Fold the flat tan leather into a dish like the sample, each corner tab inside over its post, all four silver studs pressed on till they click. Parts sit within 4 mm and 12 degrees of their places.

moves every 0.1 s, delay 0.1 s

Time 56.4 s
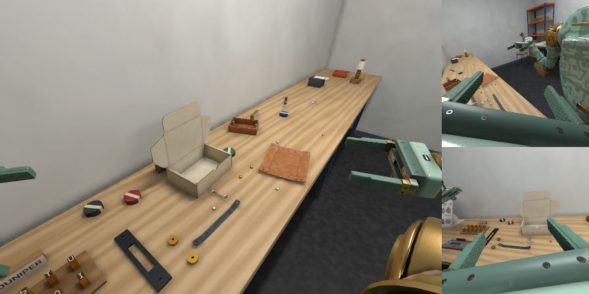C533 R568564336408507539539493592110e591610271 L439551291595506531527535410110e390580209 E460533

hold
B500499500
B500497501
B499494502
R501500500 B499490502
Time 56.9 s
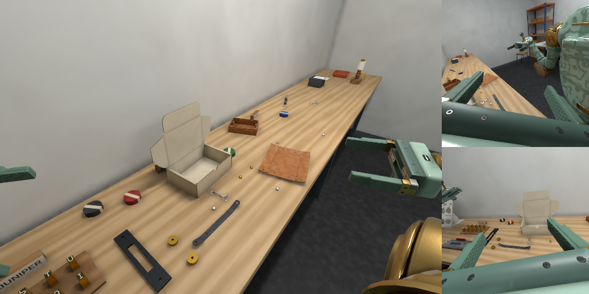C533 R568564336408507539539493592110e591610271 L439551291595506531527535410110e390580209 E460533

B499487503
L501499500 B499484504
B498481504
B498478505
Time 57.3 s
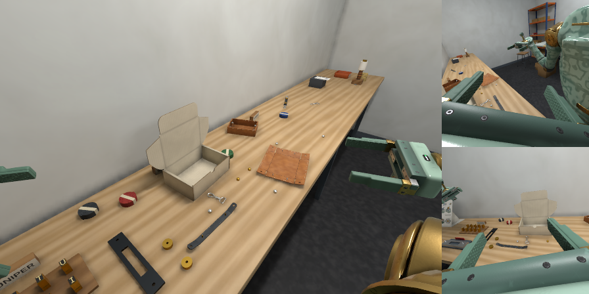C533 R568564336408507539539493592110e592610271 L439551291595506531527535410110e390580209 E460533

B498475506
B498472507
B497469507
L501500500 B497466508
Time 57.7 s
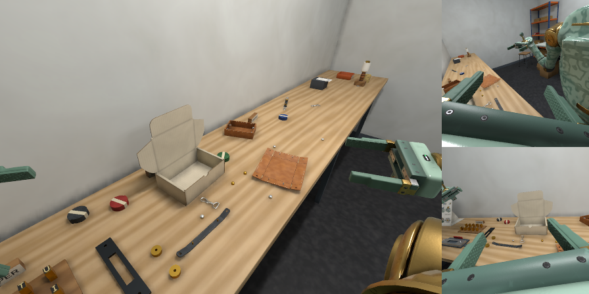C533 R568564336408507539539493592110e591610271 L439551291595506531527535410110e390580209 E460533

B497463508
B497461509
B496459510
B496456510
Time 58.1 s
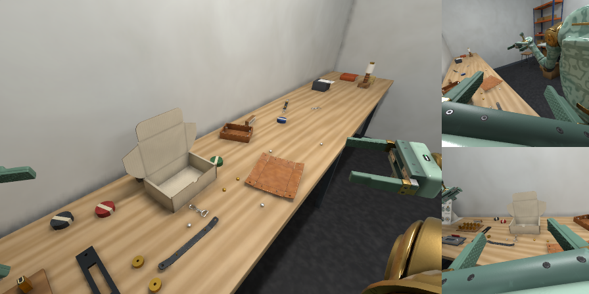C533 R568564336408507539539493592110e591610271 L439552291595506531527535410110e390580209 E460533

B496454510
B496452511
B496450512
B496448512
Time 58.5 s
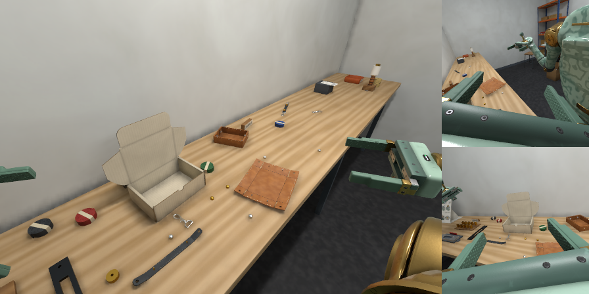C533 R568564336408507539539493592110e591610271 L439552291595506531527535410110e390580209 E460533

B496447513
B496445513
B496444513
B496443513
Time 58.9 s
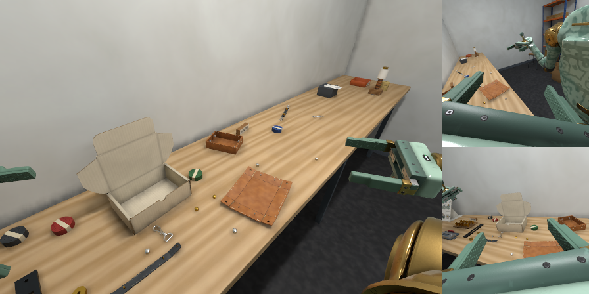C533 R568564336408507539539493592110e591610271 L439551291595506531527535410110e390580209 E460533

B495442513
B495441514
B495440514
B496440514
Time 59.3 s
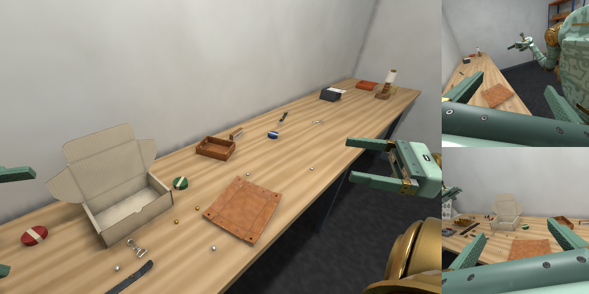C533 R568564336408507539539493592110e591610271 L439551291595506531527535410110e389580209 E460533

B495440514
B495440514
B495440514
B496440514
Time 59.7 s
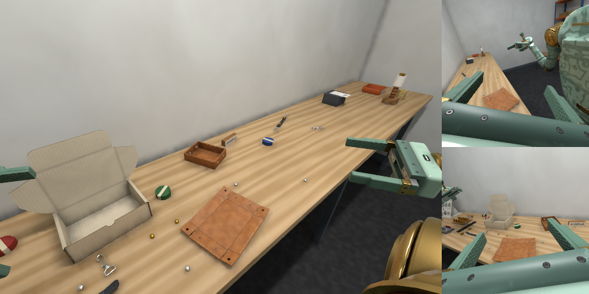C533 R568564336408507539539493592110e591610271 L439551291595506531527535410110e389580209 E460533

B495440514
B495441514
B495442513
B496443513
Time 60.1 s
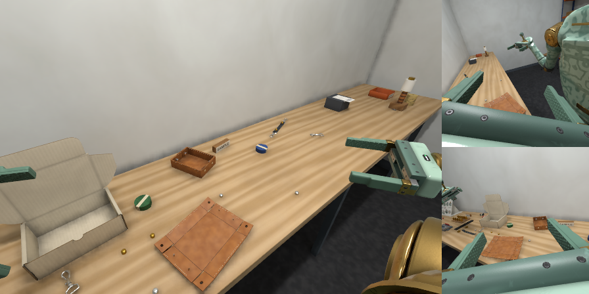C533 R568564336408507539539493592110e591610271 L439551291595506531527535410110e389580209 E460533

B496444513
B496446513
B496447512
B496448512
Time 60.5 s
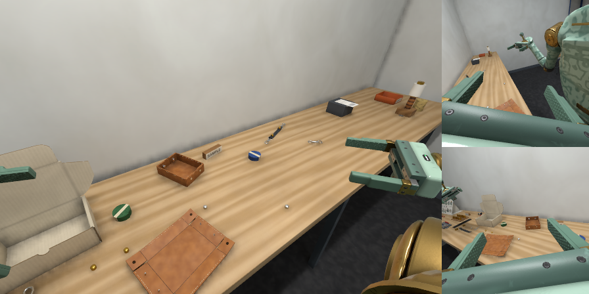C533 R568564336408507539539493592110e591610271 L439551291595506531527535410110e390580209 E460533

B496450512
B496452512
B496454511
B496456510
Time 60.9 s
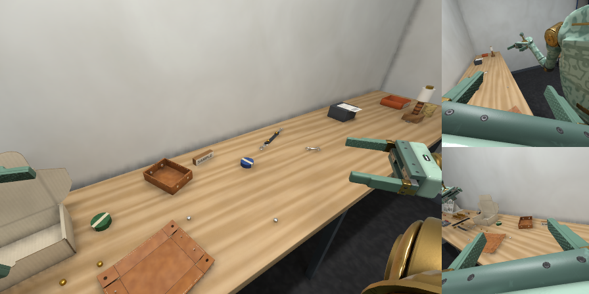C533 R568564336408507539539493592110e591610271 L439551291595506531527535410110e390580209 E460533

B496458509
B497461509
B497464508
B497467508
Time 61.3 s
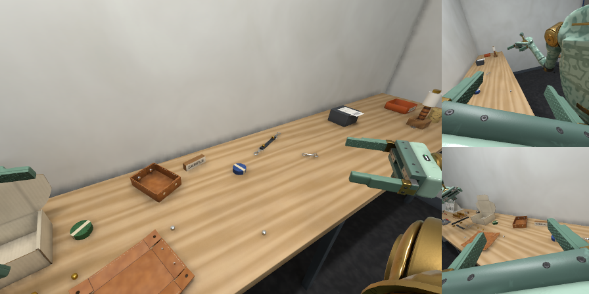C533 R568564336408507539539493592110e591610271 L439551291595506531527535410110e389580209 E460533

B497469507
B498471507
B498475506
B498478505
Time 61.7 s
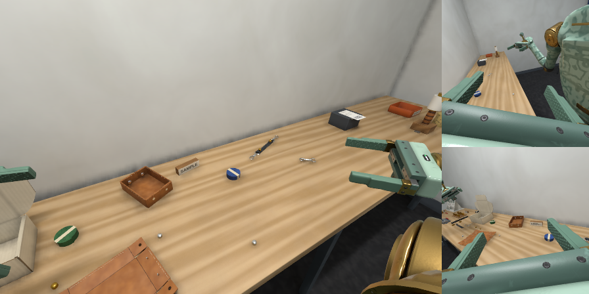C533 R568564336408507539539493592110e591610270 L439551291595506531527535410110e389580209 E460533

B498481504
B499484504
B499487503
B499490502
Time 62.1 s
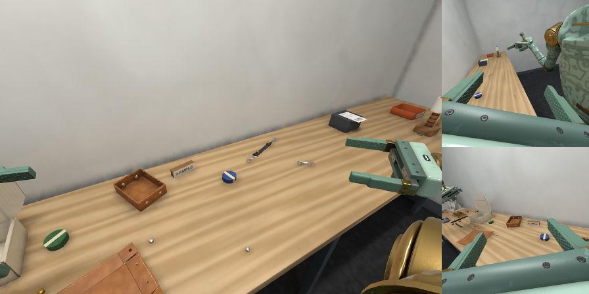C533 R568564336408507539539493592110e591610270 L439551291595506531527535410110e389580209 E460533

B499494501
B500497501
hold
hold
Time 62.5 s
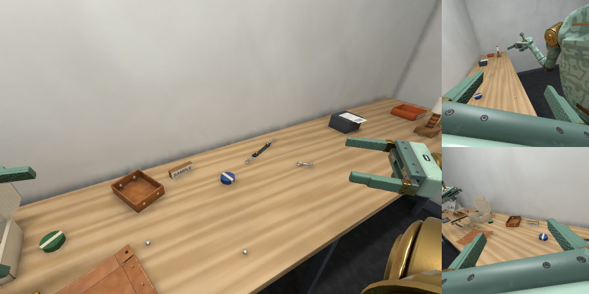C533 R568564336408507539539493592110e591610271 L439551291595506531527535410110e390580209 E460533

hold
hold
E504502
E523509
E554520
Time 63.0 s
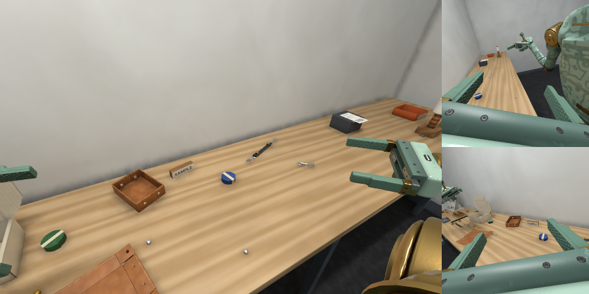C533 R570564334409507541541493591110e592610269 L440551292596506529525535410110e389579212 E461534

E588532
E611541
E618544
E606540
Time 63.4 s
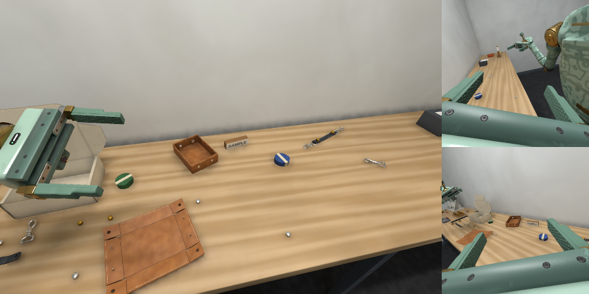C542 R607560299433507574574493567110e601607230 L471548312599506488487535407110e392576259 E485542

E577529
hold
hold
hold
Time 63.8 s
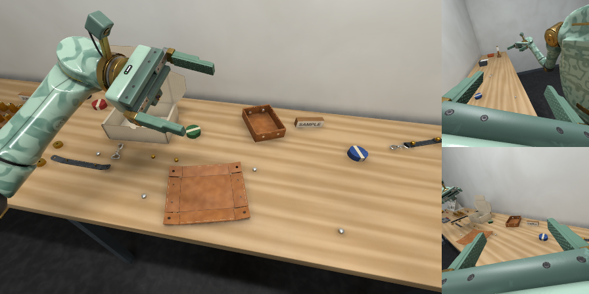C548 R622558271455507589589493546110e598605205 L494546318593506463463535414110e404574287 E500548

hold
hold
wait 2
R500497499e500492485 L500497499
R500491499e501476462 L500490498e500489498
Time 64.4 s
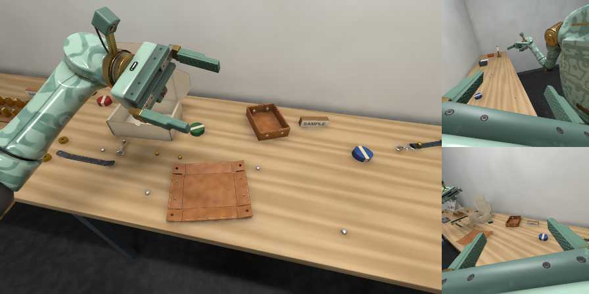C548 R622558270455507589589493545110e598604202 L494546318592506462463535414110e404574288 E500548

R499484498e502463451 L500483498e501482497
R499483498e503459456 L500482499e502479497
R500488500e503466467 L500489501e502485497
R500496502e502478478
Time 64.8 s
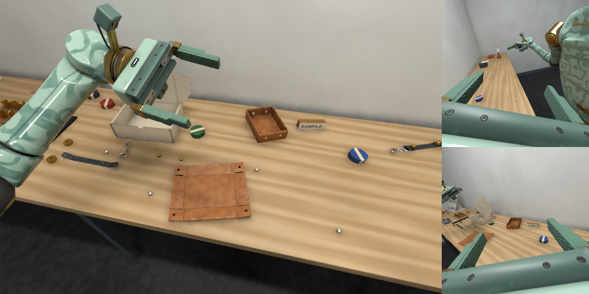C548 R622558272455508589589493545110e599595188 L494546321592506462463536414110e405573290 E500548

R500500501
hold
hold
hold
R485489506503491507460 L506501497496499492460
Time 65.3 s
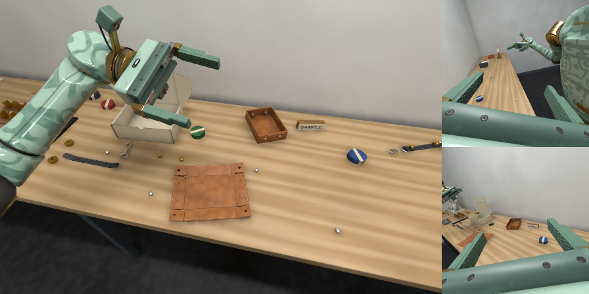C548 R622559273455507589589493545110e599593185 L494546321592506462463535414110e405573290 E500548

R469479512507481514460 L513502495491498484460
R463473514508476518460 L515499500489495479460
R463470512508475520460 L512493506489491478460
R464468510507473522460 L506489514488487477460
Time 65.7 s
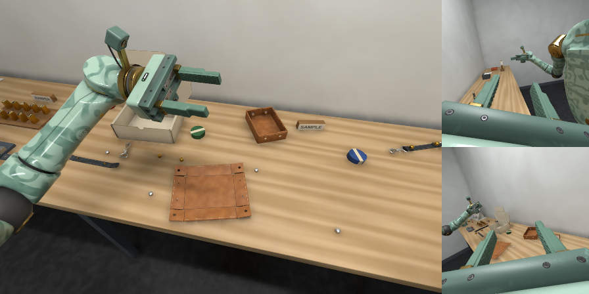C548 R610550277434489574574505567049e604597196 L499546321593481468475532409038e411587283 E500548

R466466511506472524466 L501487521487484477470
R470466515503472528500 L496488530485482478500
R473467521500473532500 L491490537483480480500
R475474534494477535500 L485495542480478482500
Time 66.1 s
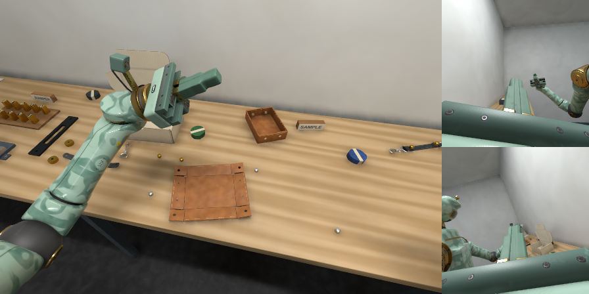C548 R596536284421456542537521591000e605602215 L499542332586449497506516401000e421600274 E500548

R476484549487481535500 L481502545478477484500
R472502562478489531500 L478512547476477487500
R467521570472496525500 L477521548473478490500
R461540567469502515500 L478531545471479493500
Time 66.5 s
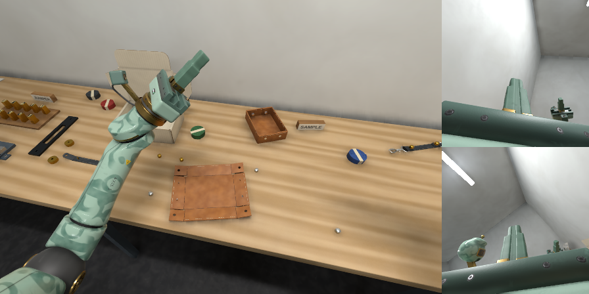C548 R585532306440430539498549587000e597609227 L491545351568439541537480409000e429607266 E500548

R456553562467505507500 L480540542469481496500
R453564551467506499500 L483549535468485499500
R451570540469507492500 L486554526468488502500
R453570527472506487500 L490556517470491504500
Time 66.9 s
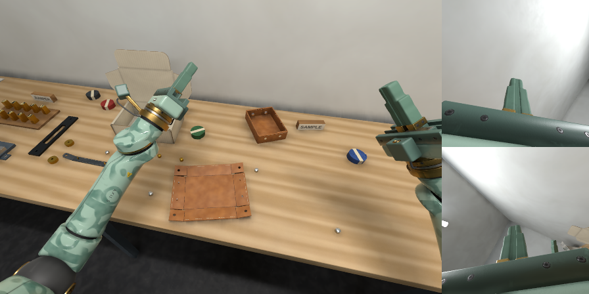C548 R566555330448450569496582557000e600607225 L483562367551463578554443438000e415602267 E500548

R457566516476505485500 L493555509472494506500
R460563506479504483500 L498552502474497507500
R463564499481504480500e554443541 L501552496474500508500
R468568494481504476500e530458543 L502553491474502509500
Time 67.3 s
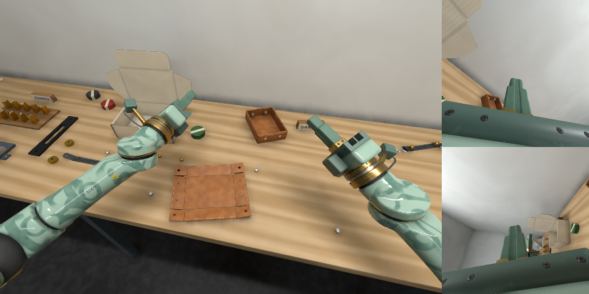C548 R546581336446486583518595527000e621589235 L481585370546501589563429468000e402591274 E500548

R468569487481502472500e510476541 L505553482474505510500
R468568479482500468500 L507553474473508511500e488474514
R473562473485499466500 L509550467474511512500
R478553470488497465500 L509545462475513512500
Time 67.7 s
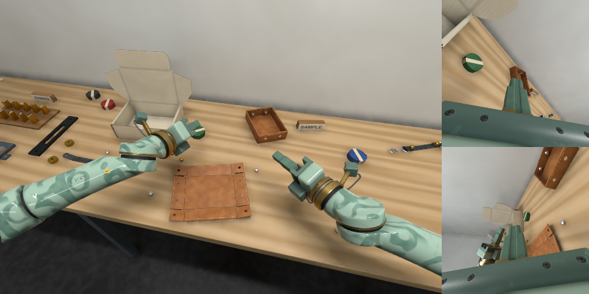C548 R533609330451528583555583504000e621585250 L484607362549539577572431489000e397580279 E500548

R485542470491497465500 L507538460477515512500
R490531472494497467500 L506532459480516511500
R495521476497497469500 L504525460483517510500
R499514479499496471500 L503521460485518509500
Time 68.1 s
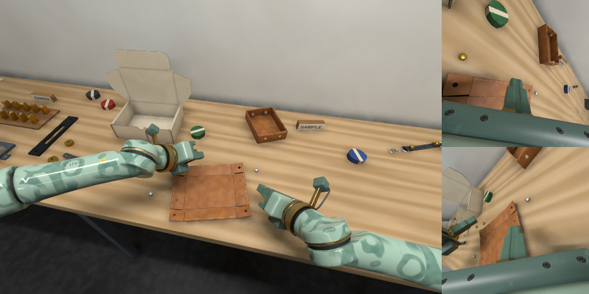C548 R527625318469557576588548500000e612591256 L486623345554568550581441493000e395570285 E500548

R502506482501497473500 L502515463488518508500
R503501485502498476500 L501511467490517507500
R502499491501499485500 L501506479493511505500
hold
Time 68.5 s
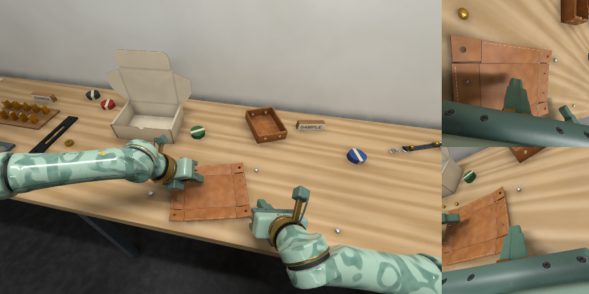C548 R527627311487564576599513506000e605597258 L486630331554580525584449482000e395563288 E500548

R501500500500500499500
L502499499
hold
hold
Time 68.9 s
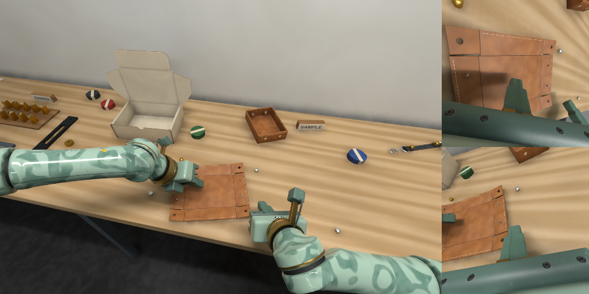C548 R527627311489564576599510506000e605597257 L487630330554581523584449481000e395563288 E500548

R500501500 L500502501
R499503500 L499505503
R497508499 L499510503501499499500
R496514499 L499513503
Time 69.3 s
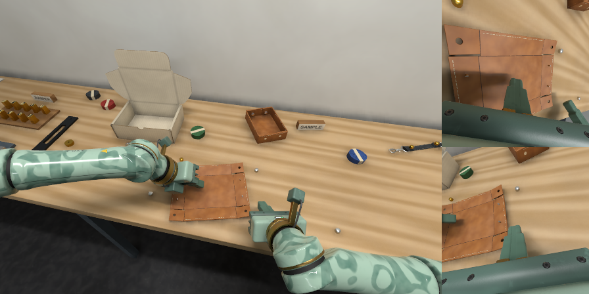C548 R527628311489564576599511506000e604597257 L487631331554581523584449481000e396564288 E500548

R495516499 L499512502
R495515499 L499510501
R495509498 L500507500
R496503499 L500507500
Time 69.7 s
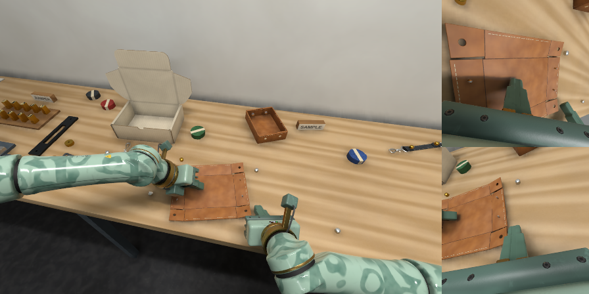C548 R525635311489564576599510506000e602599257 L486636332555580524584448482000e396566288 E500548

R495498501
R493496501
R492493501
R491490502
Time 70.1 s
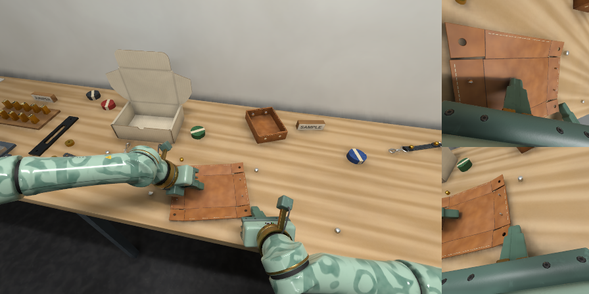C548 R522634311489564576599511506000e600601258 L486636332555580524584448482000e396567288 E500548

R489488502
R487488502
R486490501e485505506
R487493502
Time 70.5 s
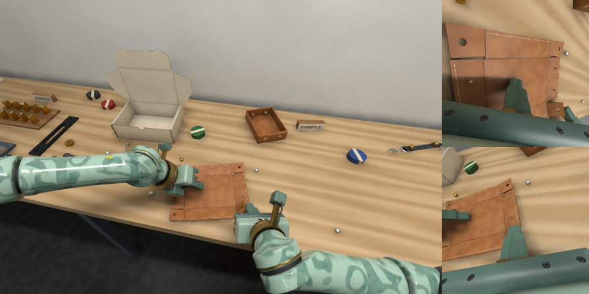C548 R518629312489564576599511506000e595603260 L486636332555580524584448482000e396567288 E500548

R490496501
R496498501
R505499504
R514499510
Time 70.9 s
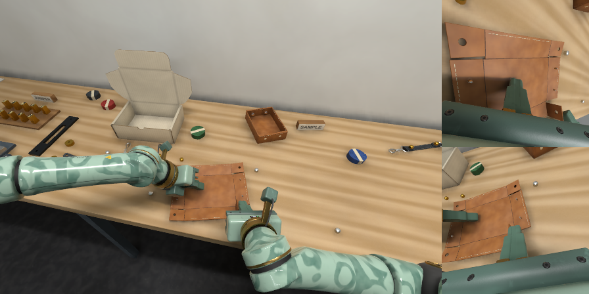C548 R515628312489564576599510506000e593603261 L486636332555580524584448482000e396567288 E500548

R516499522
R515500535
R511502546
R509503552
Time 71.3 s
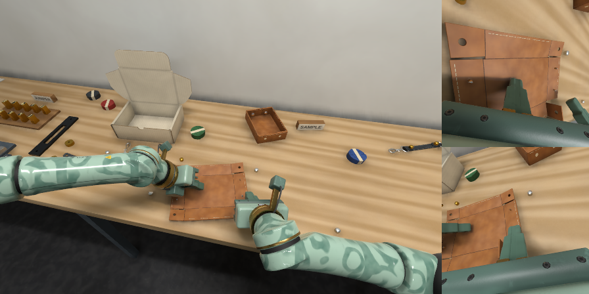C548 R521628323489564576599510506000e598597266 L486636332555580524584448482000e396567288 E500548

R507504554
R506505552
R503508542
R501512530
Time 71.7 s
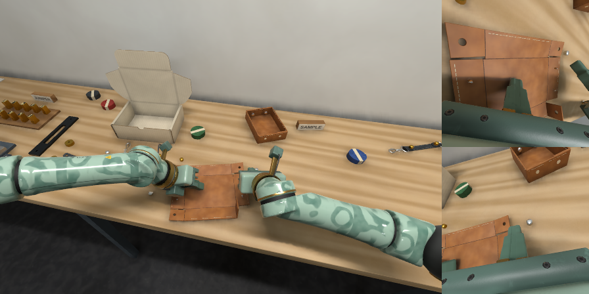C548 R524630345489564576599510505000e596591275 L486636332555580524584448482000e396566288 E500548

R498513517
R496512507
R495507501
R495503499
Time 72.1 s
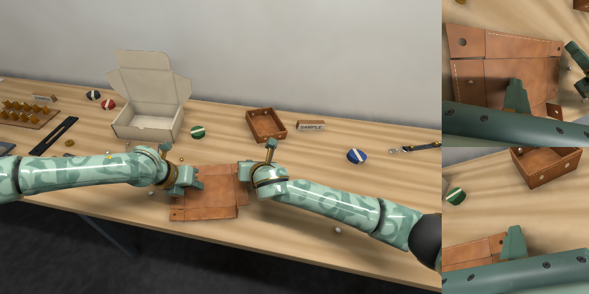C548 R523635351489564576599510506000e593592277 L486636332555580524584448482000e396567288 E500548

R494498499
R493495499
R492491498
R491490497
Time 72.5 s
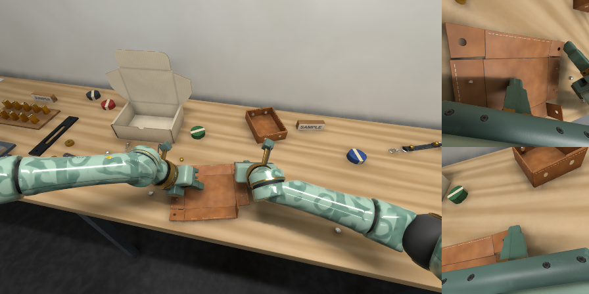C548 R520634351489564576599511506000e591592278 L486636332555580524584448482000e396567288 E500548

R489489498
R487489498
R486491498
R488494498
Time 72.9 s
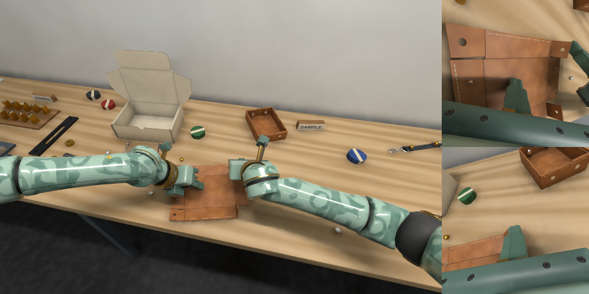C548 R515629350489564576599510506000e588593279 L486636332555580524584448482000e396567288 E500548

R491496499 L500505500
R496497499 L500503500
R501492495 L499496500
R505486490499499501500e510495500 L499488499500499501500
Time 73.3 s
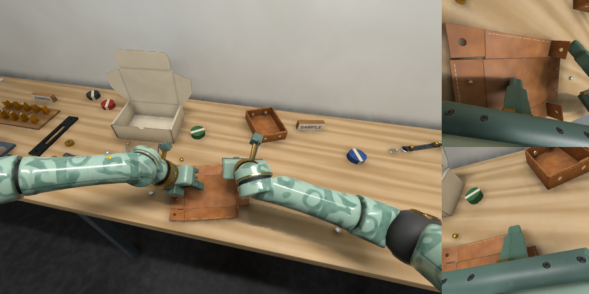C548 R512627348489564576599511506000e586593279 L486635332555580524584448482000e396566287 E500548

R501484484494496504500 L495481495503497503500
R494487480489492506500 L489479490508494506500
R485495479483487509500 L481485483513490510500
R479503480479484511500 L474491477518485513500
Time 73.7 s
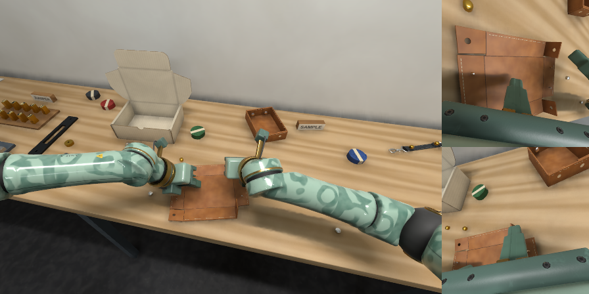C548 R511622342479571567598518512000e592589280 L483628329548581533588455483000e391564284 E500548

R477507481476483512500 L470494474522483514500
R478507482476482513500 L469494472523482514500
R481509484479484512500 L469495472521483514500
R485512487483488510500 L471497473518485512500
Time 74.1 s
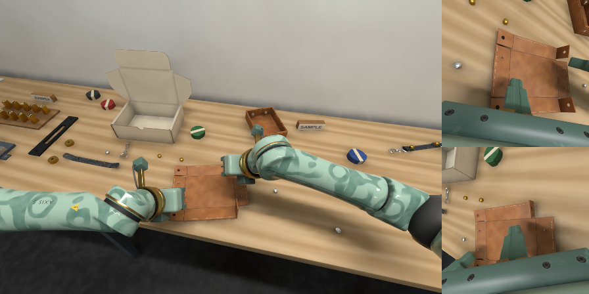C548 R502624334453581534588541526000e593584283 L470626317520574564597478496000e389575275 E500548

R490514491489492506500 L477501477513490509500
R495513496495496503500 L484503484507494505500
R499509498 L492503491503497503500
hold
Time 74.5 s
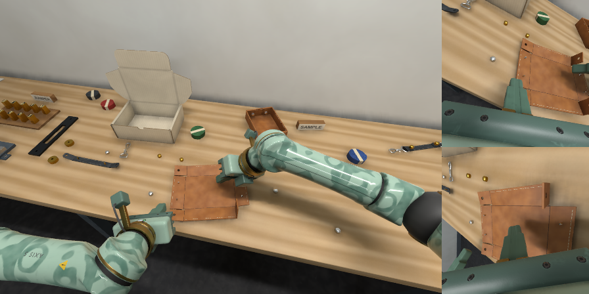C548 R499630331444581517582551528000e592585283 L461626309503564577599488506000e389582269 E500548

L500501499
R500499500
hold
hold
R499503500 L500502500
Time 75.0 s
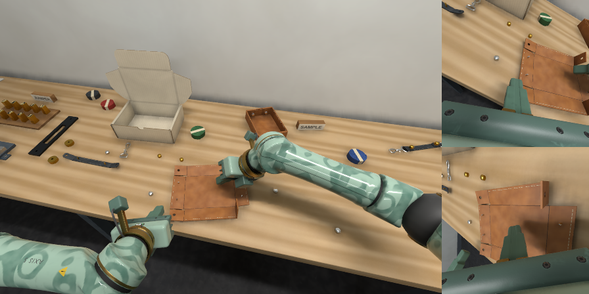C548 R499630331444581518582551528000e592585283 L461627309502564577599489506000e389582269 E500548

R499507500499500500500 L500504500
R499512500499499500500 L499510499
R499514500 L500516498
R499513500 L501518498
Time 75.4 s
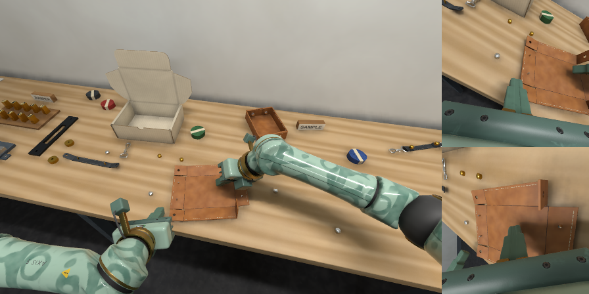C548 R498634331444581516581551528000e591587283 L461631309502564577599489506000e389583268 E500548

R500511500 L502516498499500500500
R500508500 L503509499
R501508500 L504503500
L505498501
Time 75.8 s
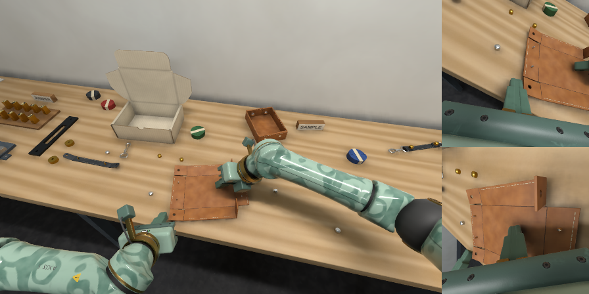C548 R498637331443580517581552528000e590588282 L462635309502564577599489506000e391585269 E500548

L506495502
L507492502
L508490503
L510488504
